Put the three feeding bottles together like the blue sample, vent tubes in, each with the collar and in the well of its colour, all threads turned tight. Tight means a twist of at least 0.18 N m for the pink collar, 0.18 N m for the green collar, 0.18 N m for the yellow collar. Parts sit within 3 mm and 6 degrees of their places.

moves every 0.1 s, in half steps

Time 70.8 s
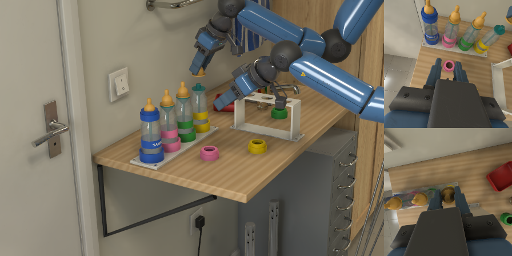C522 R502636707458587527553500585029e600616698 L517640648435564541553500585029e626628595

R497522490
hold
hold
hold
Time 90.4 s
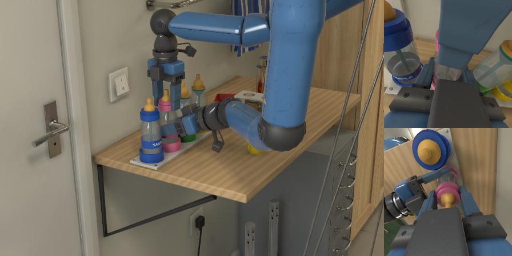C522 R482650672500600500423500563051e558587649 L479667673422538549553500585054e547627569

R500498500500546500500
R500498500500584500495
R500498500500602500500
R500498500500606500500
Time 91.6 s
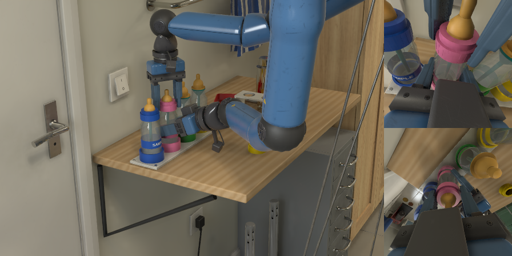C522 R482651672500600500596500529051e558587648 L479667673422537550553500585054e547627569

R500498500500606500500
R500496500500606500500
R500496500500606500500
R500496500500606500500
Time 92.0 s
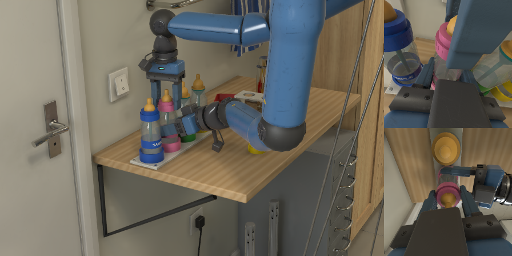C522 R482651672500600500587500451051e558586649 L479667673422538550553500585054e547627569

R500498500500606500500
R500496500500604500500
R502496500500590500500
R502496500500572500500
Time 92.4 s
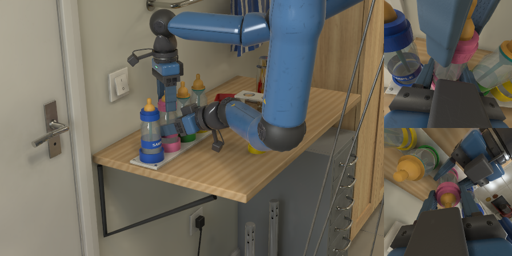C522 R482651672500600500530500405051e558586649 L479667673422537550554500584054e547627569

R500498498500558500500
R500498498500548500500
R502498500500528500500
R502498500
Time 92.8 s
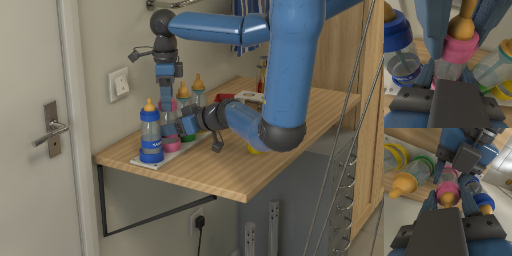C522 R482650672500600500498500400051e558587649 L479667673422537551555500584054e547627569

hold
hold
R502498500500504500511 L500502502500496500514
hold
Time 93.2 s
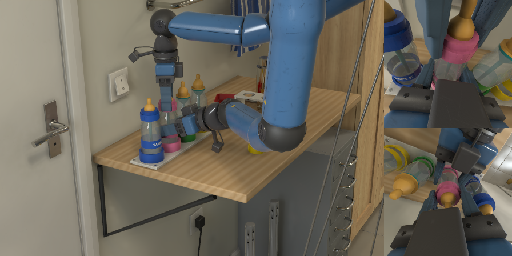C522 R482650672500600500497500400051e558587649 L479667673422537551554500584054e547627569

hold
R500498500
hold
hold
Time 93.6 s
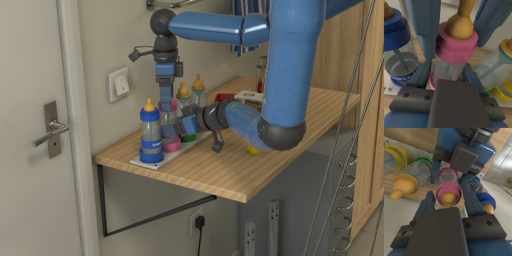C522 R482650672500600500496500400062e558587649 L479667674422537550554500584068e547627570

hold
L500498498
hold
hold
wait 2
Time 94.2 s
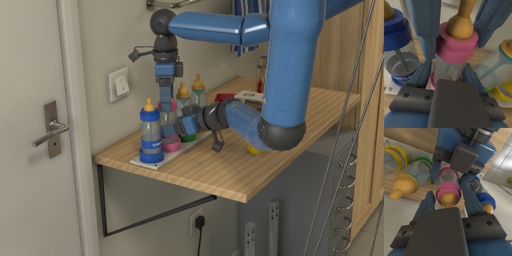C522 R482650672500600500496500400062e558587649 L479667674421537549553500585068e547627570

hold
L499500498
hold
hold
hold
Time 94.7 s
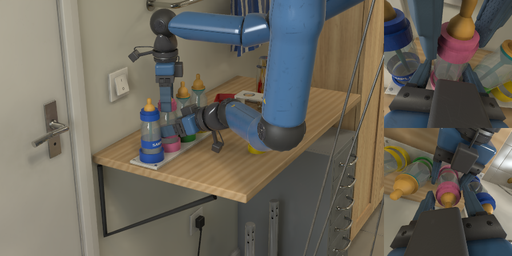C522 R482650672500600500496500400062e558587649 L479667673421537549553500585068e547627570

R500476498 L517490490
R502452500500498500500 L534482478
R506442508500486500500 L544480472
R516444518500470500506 L546478474
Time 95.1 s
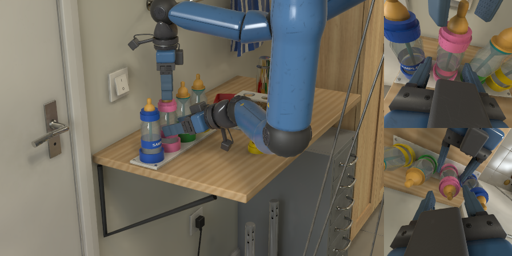C522 R483640673500600500504500400062e559587649 L486664669421537549553500585068e549628564

R529454540500454500500 L547480487
R542470562500444498500 L544486505
R550486579499436498500 L546492532
R557498586498432500500 L546494555
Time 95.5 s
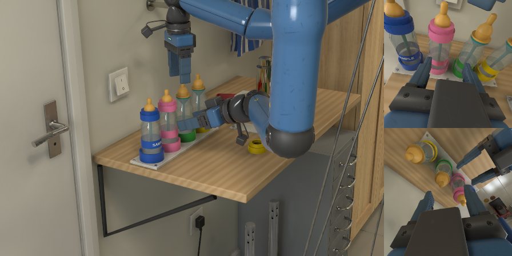C522 R492635687500600500546500411068e563591655 L496661672421537549553500585068e550628563

R561510585500434500500 L538500561
R562514583500434500500 L525504558
R563518580500432500500 L503508546
R564522576500432500500 L488510532
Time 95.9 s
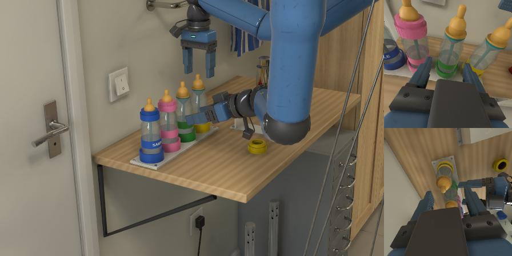C522 R506638706500600499584500446068e571595663 L500662684421537549553500585068e550626575

R566526572500432498500 L488506516
R569528571502430500500 L495502505
R574530566502426500500
R578530561500426500500
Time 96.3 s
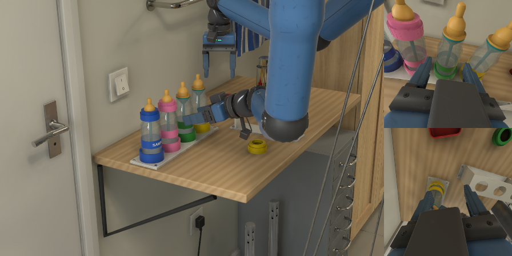C522 R522645721500600500600500497068e581600669 L498663685421537549553500585068e550625578

R584532552500424500500
R588534545500422500500
R590534537500422498500
R591530531502424500500
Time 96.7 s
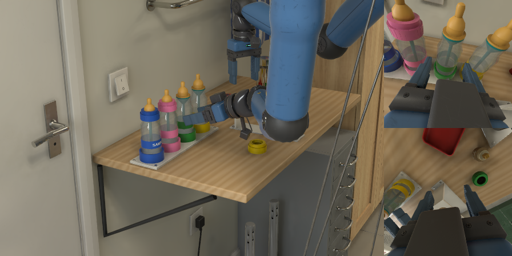C522 R542652730500600500585500553068e592606671 L499663685421537549553500585068e550625578

R595532524502422500500
R595536517500422498500
R592542513500422498500
R580548510500426500500
